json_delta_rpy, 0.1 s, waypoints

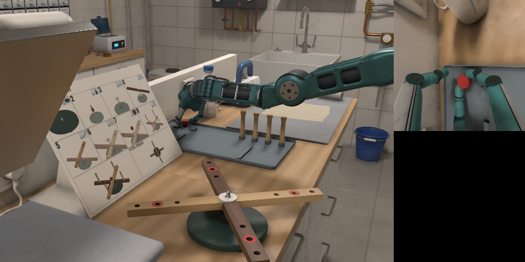R 811 149 38, 57 -14 -81, -79 18 -59, 38, tips 0 -33 152, 21 12 156, -21 12 156. Base. Camera -286 1013 481, 72 -61 -33, -64 -77 1

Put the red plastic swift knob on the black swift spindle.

{"arm": {"position": {"x": -0.2, "y": -0.1, "z": 33.2}, "grip": 0.16, "thumb": {"thumb_x": 0.0, "thumb_y": -0.4, "thumb_z": 0.2}, "index": {"index_x": -6.5, "index_y": -3.7, "index_z": -2.3}, "middle": {"middle_x": 6.5, "middle_y": -3.7, "middle_z": -2.3}}}
